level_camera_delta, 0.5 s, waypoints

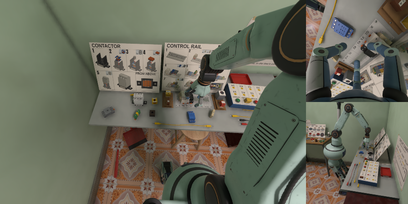R 240 576 354, 1 100 -5, -6 5 100, 57, tips 0 -37 146, 32 19 146, -31 18 146. Base. Camera 673, 0 86 51, 100 0 0

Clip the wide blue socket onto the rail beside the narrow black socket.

R489500467497589501500t500500500i499500500m500500500
